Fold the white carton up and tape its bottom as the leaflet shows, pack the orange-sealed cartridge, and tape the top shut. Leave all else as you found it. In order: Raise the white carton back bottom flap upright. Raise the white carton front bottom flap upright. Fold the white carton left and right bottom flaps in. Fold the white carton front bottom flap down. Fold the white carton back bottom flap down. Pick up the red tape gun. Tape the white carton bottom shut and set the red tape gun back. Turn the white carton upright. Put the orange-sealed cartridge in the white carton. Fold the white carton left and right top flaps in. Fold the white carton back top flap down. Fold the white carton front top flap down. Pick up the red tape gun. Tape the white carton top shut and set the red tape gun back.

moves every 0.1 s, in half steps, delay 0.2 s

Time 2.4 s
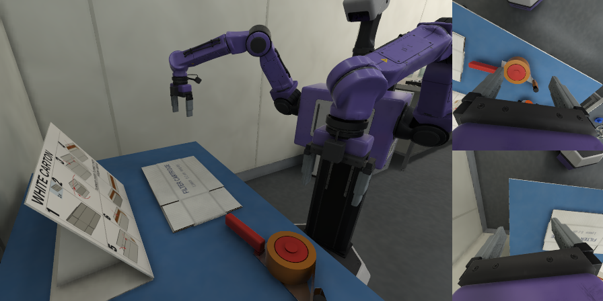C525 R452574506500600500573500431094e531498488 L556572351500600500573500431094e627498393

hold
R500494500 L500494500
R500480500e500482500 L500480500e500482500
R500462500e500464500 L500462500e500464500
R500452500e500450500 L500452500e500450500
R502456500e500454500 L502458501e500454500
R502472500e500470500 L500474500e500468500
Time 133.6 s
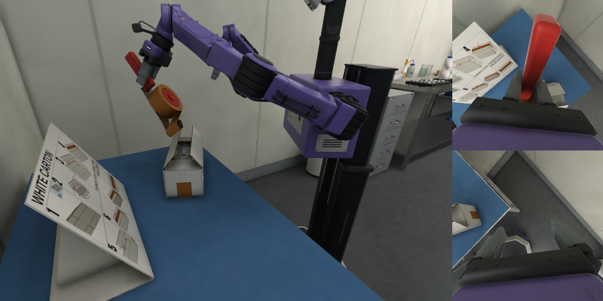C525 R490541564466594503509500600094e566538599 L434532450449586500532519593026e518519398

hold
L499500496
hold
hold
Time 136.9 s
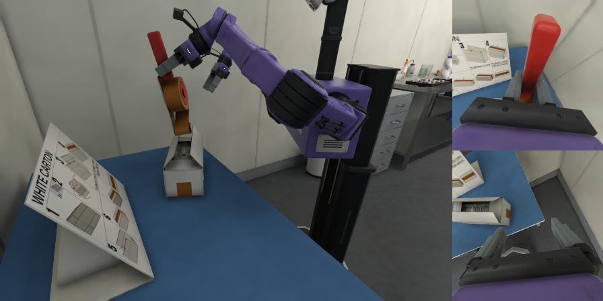C525 R478552519446579472464508593094e558536595 L454518429413548508499481598026e539526354

R472528373488462526500 L531480469519486518500
R472526373488462526500 L516488483
R472528373488464526500
R474526373486464526500e435532455
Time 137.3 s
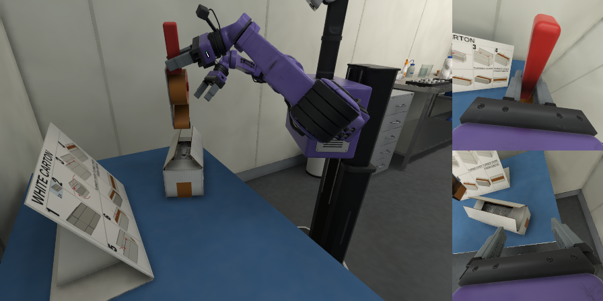C525 R473557497443568454443508582094e547538590 L461514421406534504492467594026e545528348

R474526373488466524500e433534449
R474526374489470521500e430534437 L502498500500500502500
R475528376492476517500e430532429
R477528384493484512500 L502498500502500501500
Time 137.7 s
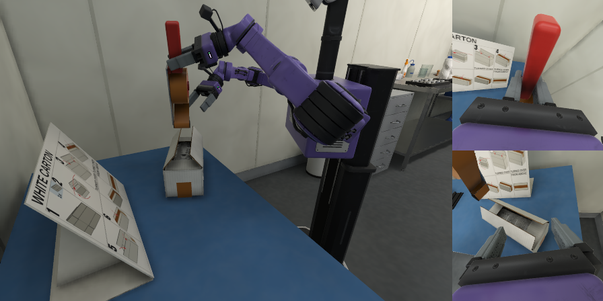C525 R468561475446556438426503567094e535543581 L461514421406533504492466594026e545528349

R477526394496490507500
R482520420497496505500
R488512445
R495506472
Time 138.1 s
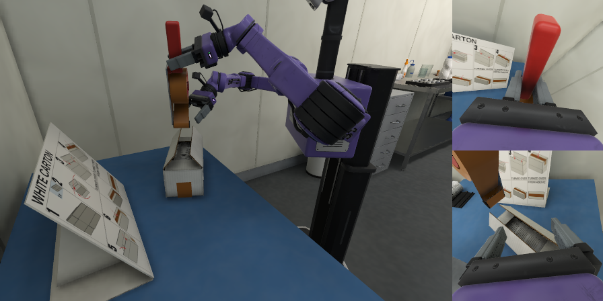C525 R463566455449551431420500559094e525546568 L461514421406533504492466594026e546528348

hold
hold
hold
hold
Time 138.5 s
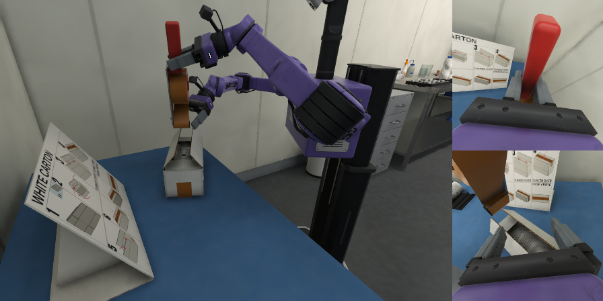C525 R462568450449550430420500559094e523547565 L462513421406533504492466594026e546528348

R500512500
R501528498e499522496
R501546498
R501554496
R501548498499508502500
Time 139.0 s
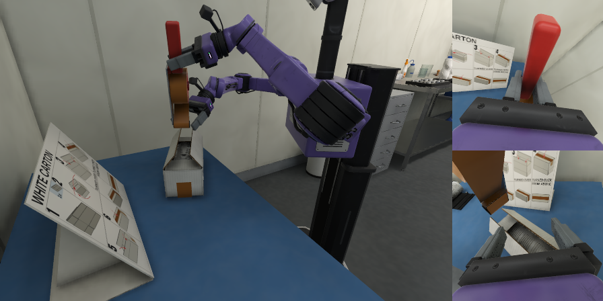C525 R462571449449550430420500559094e523549565 L462514421406533504492466594026e546528348

R502540500497520503500 L502496508500500502500
R502530501493534506500e499552488 L500496531496500501500
R500522502490544509500e496560476 L497498561492500500500
R500522502490550511500e495570466 L493498595487500499500
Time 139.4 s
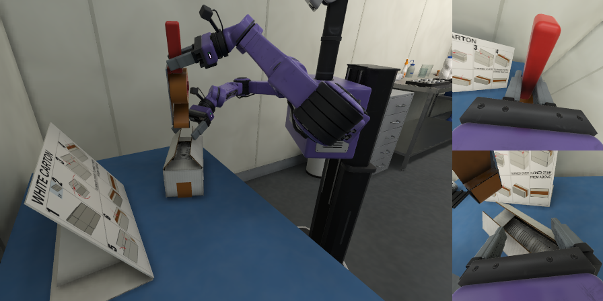C525 R462579449443549434424500565094e523555564 L461513421406533504492466594026e545528349

R499526502491552513500 L491500618485500500500e430454588
R500530502491550513500 L489498629485500500500e430450605
R502536501491544513500 L490500631484500500500e437452615
R504540499493534512500 L490504631485500500500e447458617
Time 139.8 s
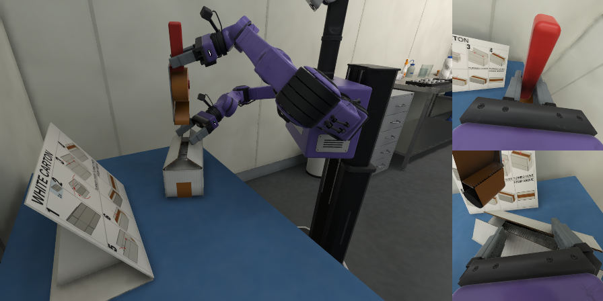C525 R462582450423541451446500584094e522567557 L460513438406533500491474596026e533520363

R504544499495524512500 L491512628485500500500e456466619
R504542501496514509500 L491520628489502499500e462476619
R504538501497508505500 L489528629489502499500e469484619
R500530502500504502500 L489532627492502500500e475492620
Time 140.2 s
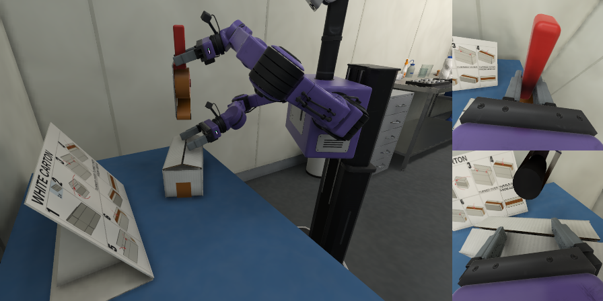C525 R463587450411530465464500593094e523576552 L458515463406534496491485598026e524513384

R498526500 L488540621492502500500e481502618
L488558606494502500500e485514603
R500520498502500493500 L490578589e485526586
L492598564e485534562
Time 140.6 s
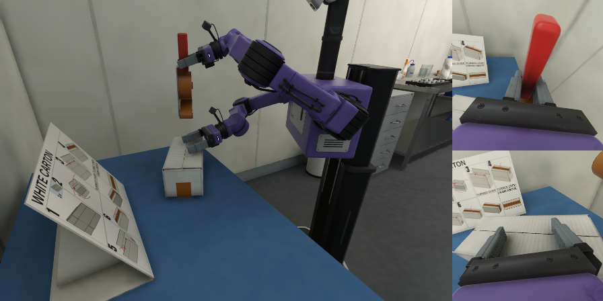C525 R463589450409526467465500594094e524577551 L457521483406534495491490599026e521513405

L492608541e484538541
R498520499 L495614520e484538519
L497610505e484538508
L497592497e486532502
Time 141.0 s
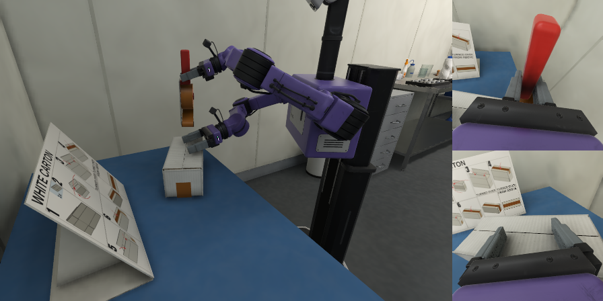C525 R463589450409526467466500594094e524577551 L456538494406534495491491599026e518519414

L497570495e490526501
L497540497
hold
hold
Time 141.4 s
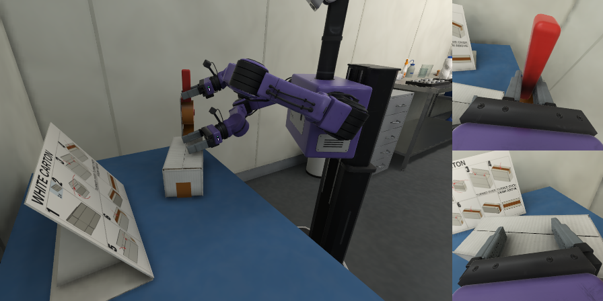C525 R463589450409526467466500594094e524577551 L455554494406534495491491599026e516524414

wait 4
L496500499
hold
hold
hold
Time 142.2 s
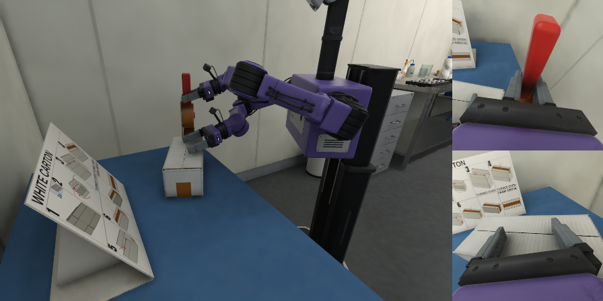C525 R463589450409526467466500594094e524577551 L455554494406534495492491599026e516524414

L497500495
L499502488
L499502480
L501502473
L499500471
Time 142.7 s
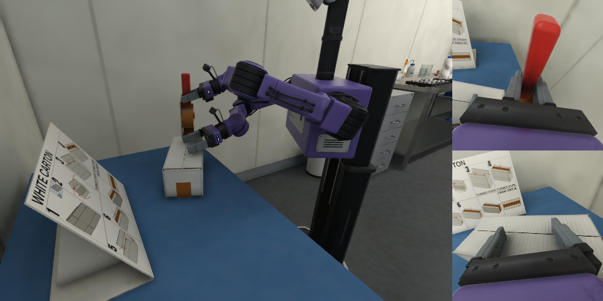C525 R463589450409526467466500594094e524577551 L455555493406534495492491599026e516524412

L499500473e498502476
L498500478
L498500478
L499500480
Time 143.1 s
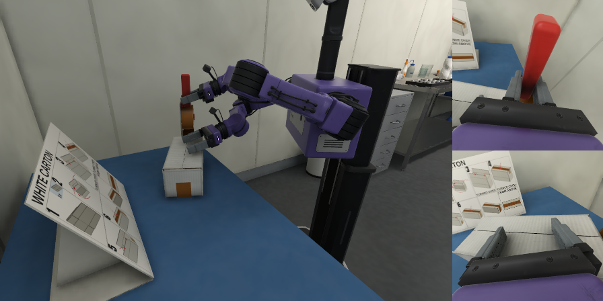C525 R463589450409526467465500594094e524577551 L456555489406534496492490599026e516524408

L499500482
L498500486
hold
hold
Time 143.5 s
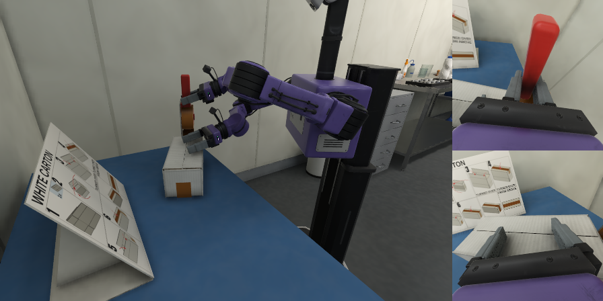C525 R463589450409526467466500594094e524577551 L456555486406534497492487599026e516524405

hold
L496492493490500501500
L497484495
L497472497
L498466499
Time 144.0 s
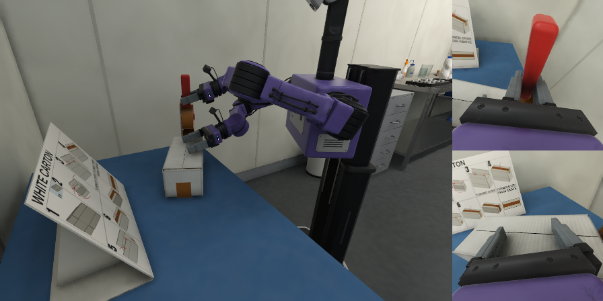C525 R463589450409526467466500594094e524577551 L456554486406534497492487599026e516523405

L498464499e504488507
L496466499
L496468499
L498470499
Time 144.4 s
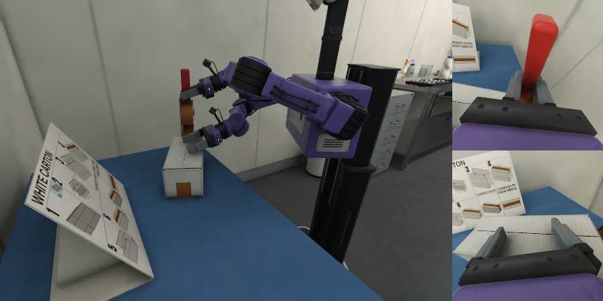C525 R463589450409526467466500594094e524577551 L456548487406534496492488599026e517521405

L499472494
L498476490
L497484482
L498492478
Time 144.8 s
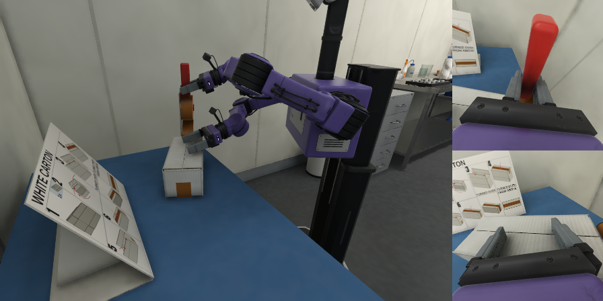C525 R463589450409526467465500594094e524577551 L456543487406534496492489599026e518519405

L499498473e500502477
L500500467498500499500e501504471
L498504461498498499500e502506467
L497506457498498499500
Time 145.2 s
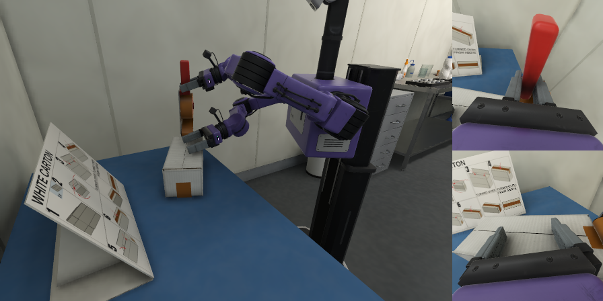C525 R463589450409526467466500594094e524577551 L457541483406534497492487599026e518519401

L498510459500500498500
R496518501 L497510464506500499500
R500508502502506493500 L498510469
R507498502502512493500e493496481 L497510474504500499500
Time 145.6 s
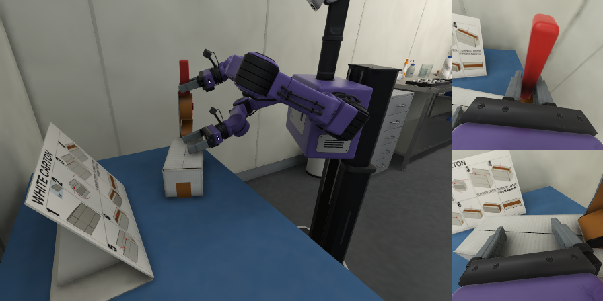C525 R463589450410527467465500594094e523577551 L457541476406533497492486599026e519519395

R525494502503524495500e491500463
R542492502501532498500e491508449
R552500503500534498500e493516442
R550510504500532498500e499520447
